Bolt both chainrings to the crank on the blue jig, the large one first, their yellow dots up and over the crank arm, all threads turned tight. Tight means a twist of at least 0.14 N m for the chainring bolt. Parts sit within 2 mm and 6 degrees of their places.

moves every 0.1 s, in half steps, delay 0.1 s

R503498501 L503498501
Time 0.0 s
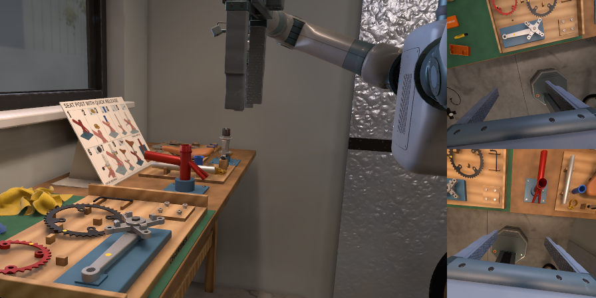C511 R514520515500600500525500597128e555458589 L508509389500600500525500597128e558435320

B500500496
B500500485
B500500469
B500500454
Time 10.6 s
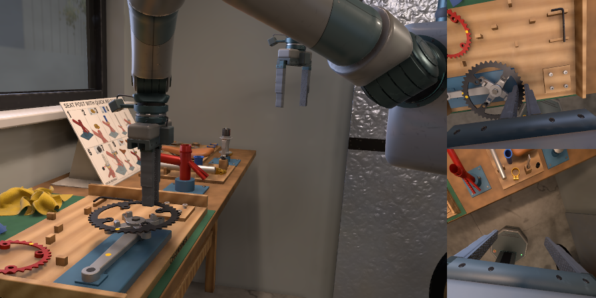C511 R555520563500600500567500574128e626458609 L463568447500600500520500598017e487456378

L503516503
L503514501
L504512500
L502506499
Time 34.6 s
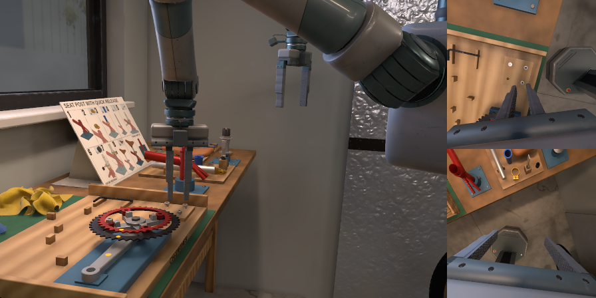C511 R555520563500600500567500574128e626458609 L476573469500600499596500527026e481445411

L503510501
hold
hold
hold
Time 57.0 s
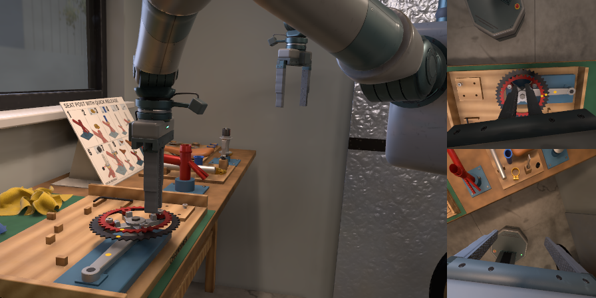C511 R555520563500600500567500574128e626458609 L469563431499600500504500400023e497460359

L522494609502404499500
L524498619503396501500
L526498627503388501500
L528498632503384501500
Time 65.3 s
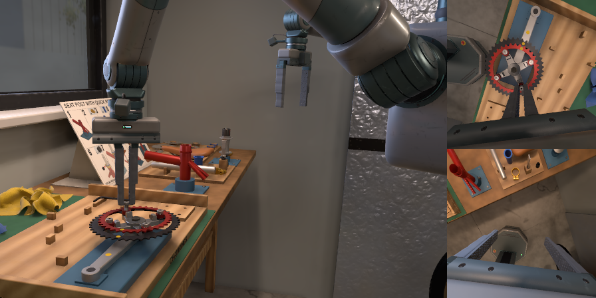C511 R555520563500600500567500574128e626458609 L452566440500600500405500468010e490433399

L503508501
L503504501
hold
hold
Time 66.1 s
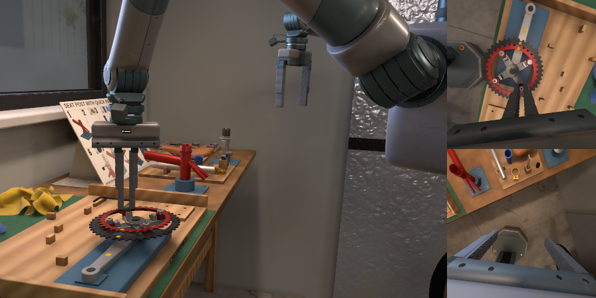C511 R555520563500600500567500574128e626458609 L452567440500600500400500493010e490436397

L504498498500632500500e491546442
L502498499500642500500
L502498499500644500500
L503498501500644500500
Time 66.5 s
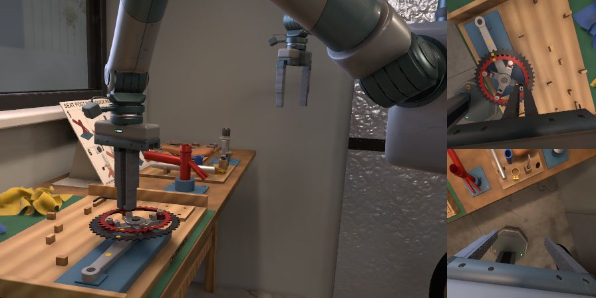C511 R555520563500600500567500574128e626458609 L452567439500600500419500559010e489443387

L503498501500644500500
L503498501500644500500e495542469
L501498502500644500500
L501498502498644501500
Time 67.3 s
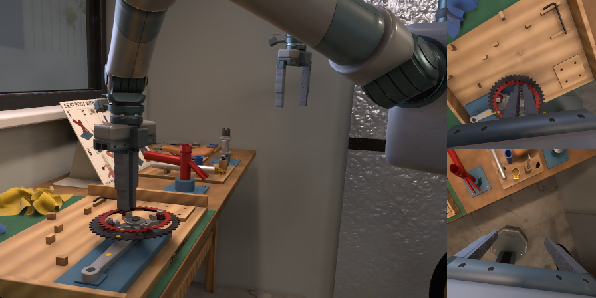C511 R555520562500600500567500574128e626458609 L452567439500600500567500574010e488457375

L501498502501644502500
L502498504500644500500
L502498504500646500500
L502498504500646500500
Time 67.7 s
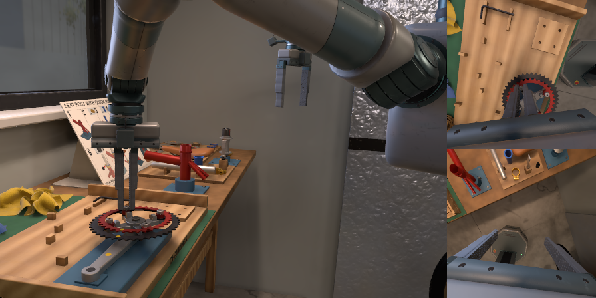C511 R555520562500600500567500574128e626458609 L452567439500600499600500501010e488461372

L503498503500644500500
L503498503500644500500
L503498503500644500500
L503498503500646500500
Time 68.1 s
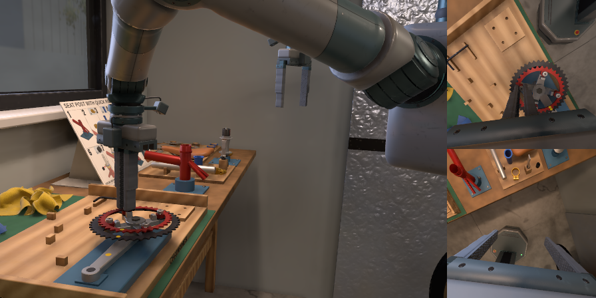C511 R555520563500600500567500574128e626458609 L452568439499600499568500426010e488464371

L503498503500646500500
L505498502500646500500
L505498502500644500500
L505498502500636500510
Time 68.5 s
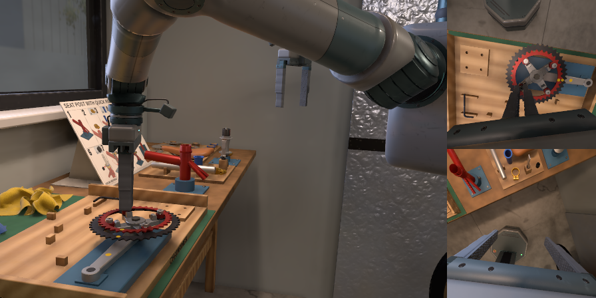C511 R555520563500600500567500574128e626458609 L452568439499600500491500400010e488466369

L505496502500598500500
L504498500500554500500
hold
hold
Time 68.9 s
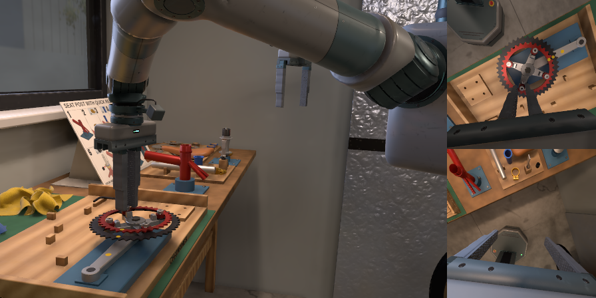C511 R555520563500600500567500574128e626458609 L452567440499600500450500414020e488467369

hold
hold
L503496501500454500500
L503496501500408500500
L503496501500372500500
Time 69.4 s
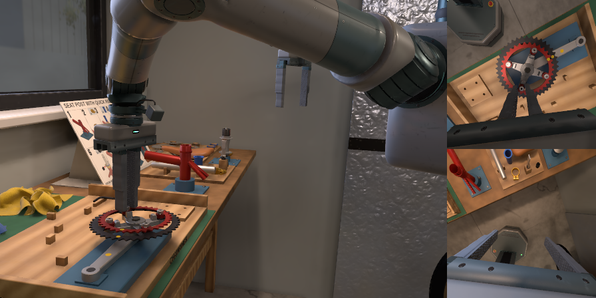C511 R555520563500600500567500574128e626458609 L452568439499600500460500408020e488467369

L502496499500360500500
L504498498500356500500
L504498498500356500500
L503496501501356502500
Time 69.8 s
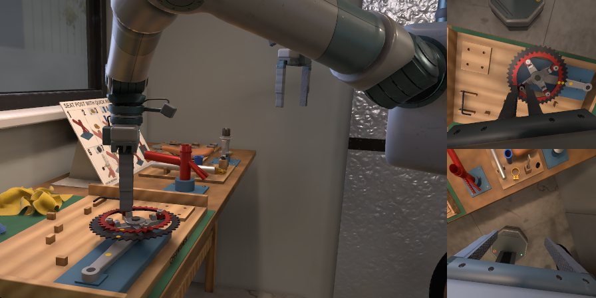C511 R555520563500600500567500574128e626458609 L452568439500600500547500412020e488464371

L503496501501356502500e498486510
L503496501501356502500
L504498498502356499500
L504498498502356499500
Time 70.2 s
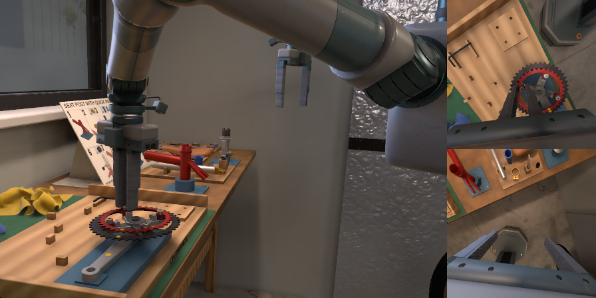C511 R555520563500600500567500574128e626458609 L452567440499600500594501465020e488462372

L502498499502354499500
L503496501500354500500
L503496501500356500500
L503496501500356500500
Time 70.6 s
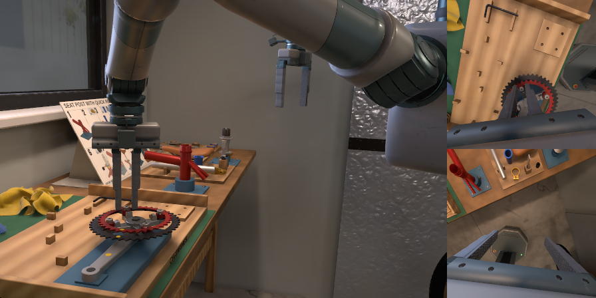C511 R555520563500600500567500574128e626458609 L452568440500600500589500546020e488458374

L504498498500356500500
L504498498500356500500
L502498499501356502500
L503496501501356502500e500464533
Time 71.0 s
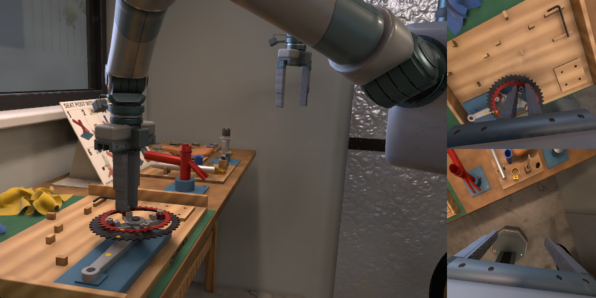C511 R555520563500600500567500574128e626458609 L452568439500600500526500597020e488453378

L503496501501356502500
L504496500502356499500
L504498498502354499500e500460544
L502498499502354499500
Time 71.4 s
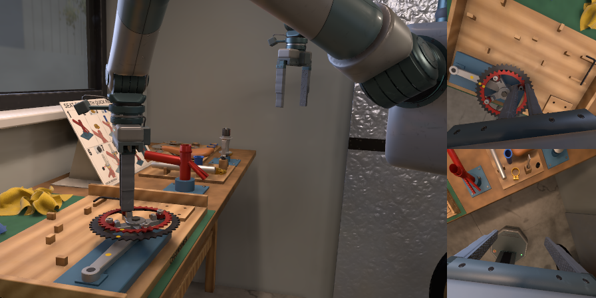C511 R555520563500600500567500574128e626458609 L452567440500600500446500584020e488447383

L502498499500356500500
L503496501501356502500
L502496499501364502500
L504496498501402502500
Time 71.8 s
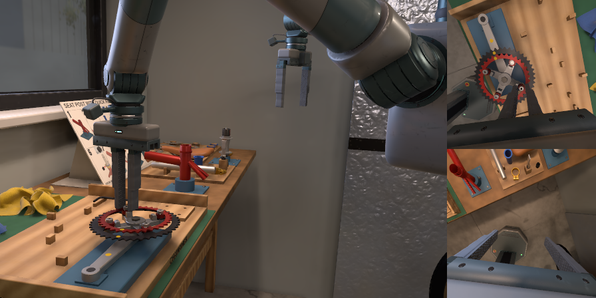C511 R555520563500600500567500574128e626458609 L452568440500600500401500517020e489439392

L504496498500446500500
hold
L502498499500496500480
hold
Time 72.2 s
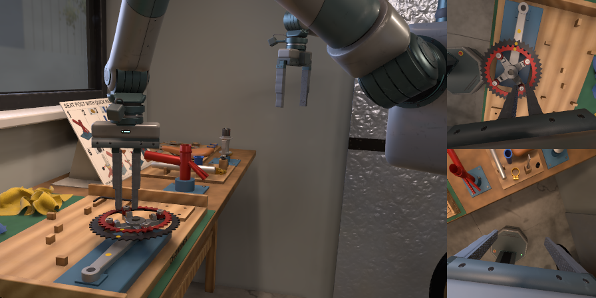C511 R555520563500600500567500574128e626458609 L452567439500600500401500483019e489437394

L503498501
hold
hold
hold
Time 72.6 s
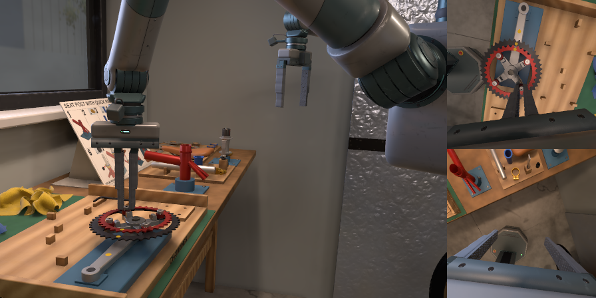C511 R555520562500600500567500574128e626458609 L452567439500600500401500484010e489437394

L503498501500546500500e494514487
L503498501500592500500
L503498501500628500500
L503498501500640500500
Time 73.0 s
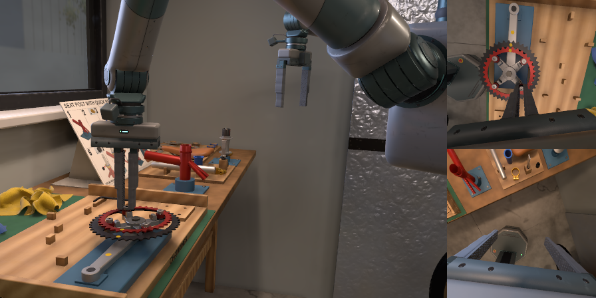C511 R555520563500600500567500574128e626458609 L452567439499600499401500514010e489440390

L503498501500644500500
L503498501500646500500e493548457
L503498501500646500500
L503498501500644500500
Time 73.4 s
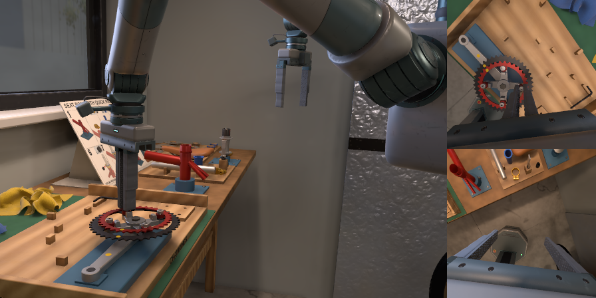C511 R555520562500600500567500574128e626458609 L452567439499600500452500588010e488448381

L503498501500644500500
L503498501500644500500
L503498501500646500500
L503498501500644500500
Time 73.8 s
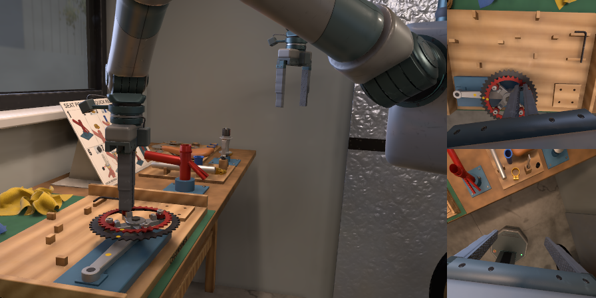C511 R555520562500600500567500574128e626458609 L452568439499600500533500595010e488455376

L503498501500644500500
L503498501498644501500
L503496501498646501500
L503496501498646501500
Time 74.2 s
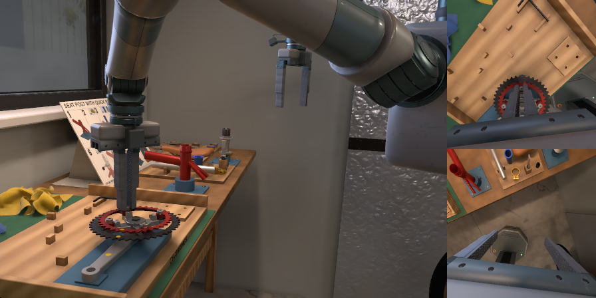C511 R555520562500600500567500574128e626458609 L452568439500600500587500549010e488460373

L503496501500646500500
L503496501500644500500
L503496501500644500500
L503496501500644500500
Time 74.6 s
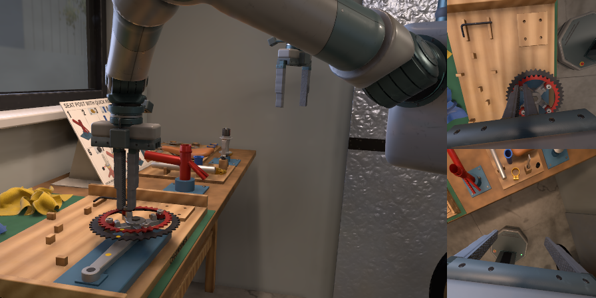C511 R555520562500600500567500574128e626458609 L452568439500600500595500468010e488463371

L503496501500646500500
L503496501500646500500
L503496501500646500500
L503496501500644500500
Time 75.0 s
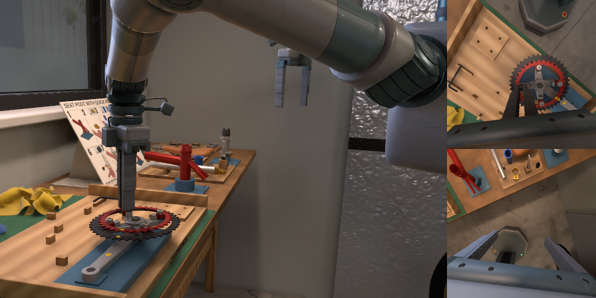C511 R555520563500600500567500574128e626458609 L452568439500600500540500408010e488466370

L503496501500644500500
L503496501500638500510
L503496501500598500500
L503496501500554500500
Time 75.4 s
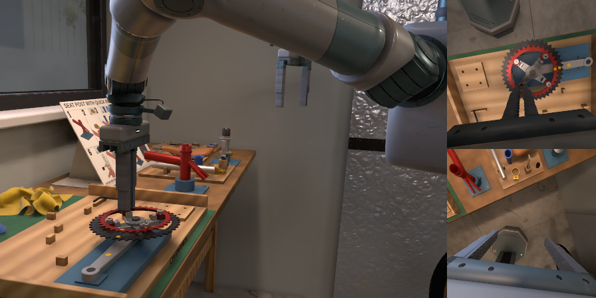C511 R555520563500600500567500574128e626458609 L452568439500600500461500408010e488467369

hold
hold
hold
L504498500500492500500
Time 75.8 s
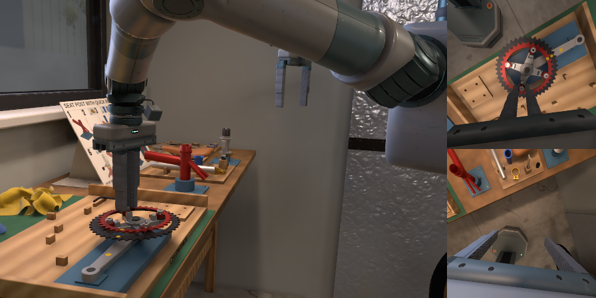C511 R555520563500600500567500574128e626458609 L452567440500600500448500415020e488467369

L504498498501456502500
L504498498501414502500
L502496499500380500500
L503496501500366500500
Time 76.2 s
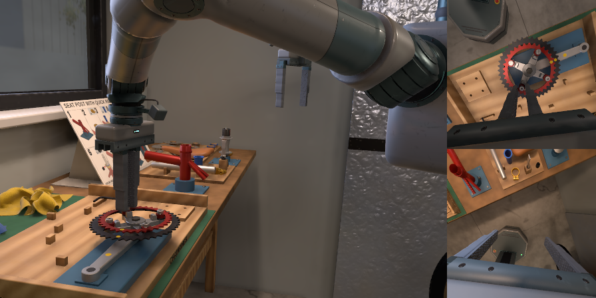C511 R555520563500600500567500574128e626458609 L452568439499600500474500403020e488466369

L503496501500362500500e497488512
L504498500500362500500
L504498498500362500500
L502496499500362500500
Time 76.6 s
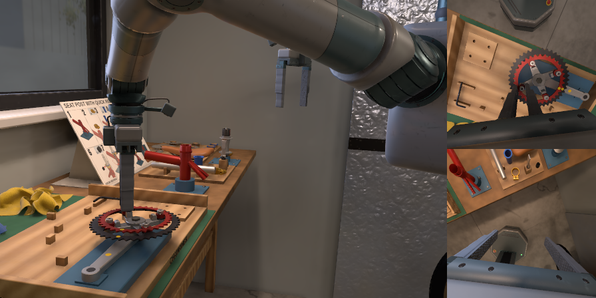C511 R555520563500600500567500574128e626458609 L452568440500600500551500414020e488464370

L502496499501360502500
L503498501501360502500
L504498500501360502500
L504498498500362500500
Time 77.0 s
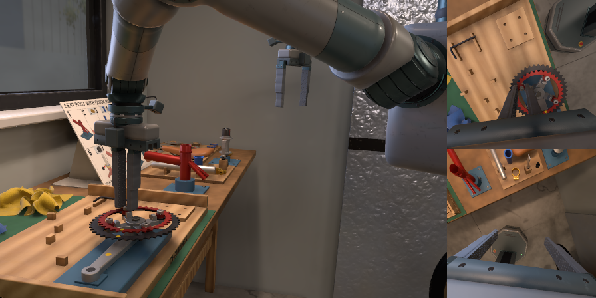C511 R555520563500600500567500574128e626458609 L452568440499600500597501477020e488461372

L502496499502362499500
L502496499502362499500
L503496501502362499500
L504498500500362500500
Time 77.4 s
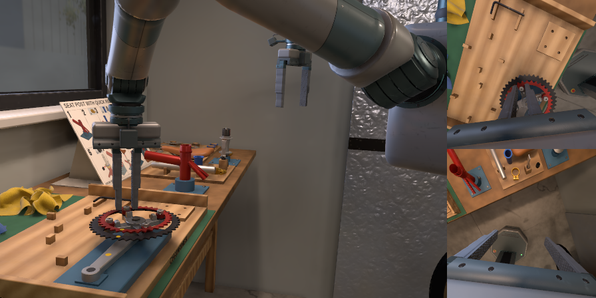C511 R555520563500600500567500574128e626458609 L452567439500600500585500553020e488458374

L504498500500360500500
L504498498500360500500
L502496499501362502500
L502496499501362502500
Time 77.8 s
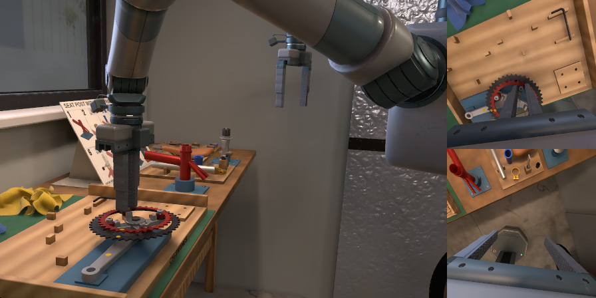C511 R555520563500600500567500574128e626458609 L452568439500600500511500599020e488453378

L503496501500362500500
L503498501502368499500
L504498500502406499500
L502498499500448500500
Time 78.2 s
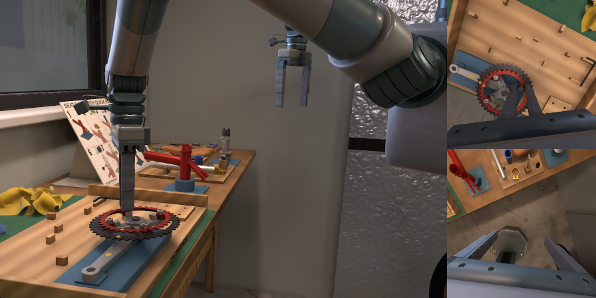C511 R555520563500600500567500574128e626458609 L452568440500600500446500584020e488448382

hold
L502496499500496500480
hold
L504496500501500502500
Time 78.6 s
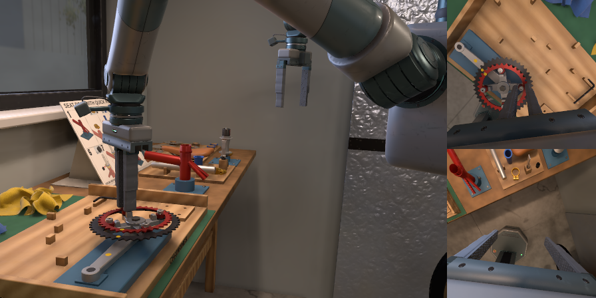C511 R555520563500600500567500574128e626458609 L452568439500600500435500576011e488448382

hold
hold
hold
L503496501500544500500
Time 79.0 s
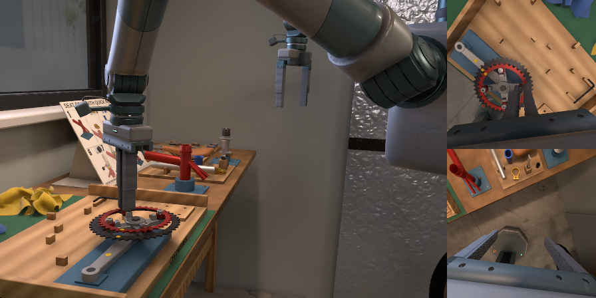C511 R555520563500600500567500574128e626458609 L452568439499600500435500576010e488447382

L503496501500588500500
L503496501500624500500
L503496501500636500500
L503496501500638500500
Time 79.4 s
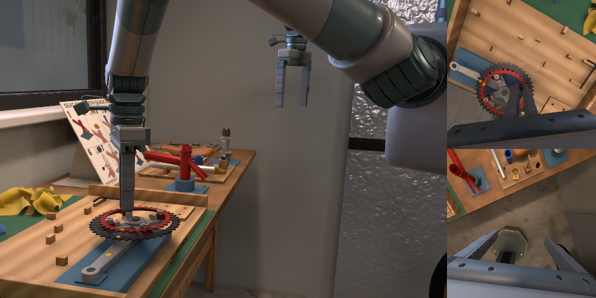C511 R555520562500600500567500574128e626458609 L452568439499600500477500597010e488452378

L503496501500638500500
L503496501500638500500
L503496501500638500500
L503496501498638501500
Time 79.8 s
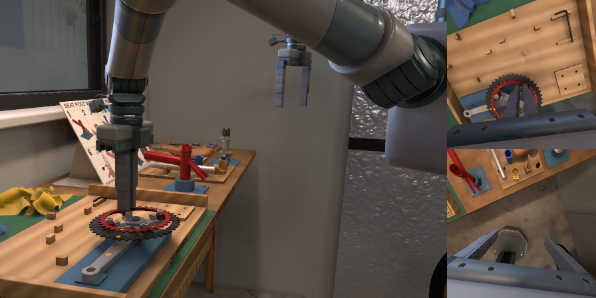C511 R555520562500600500567500574128e626458609 L452568439500600500554500584010e488458374

L503496501498638501500
L503496501498638501500
L503496501500638500500
L503496501500638500500
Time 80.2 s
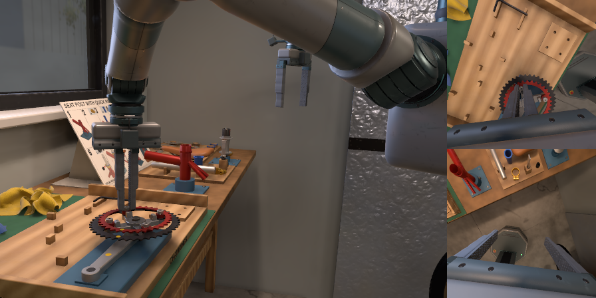C511 R555520563500600500567500574128e626458609 L452568439500600500598500521010e488462372

L503496501500638500500
L503496501500638500500
L503496501500638500500
L503496501500638500500
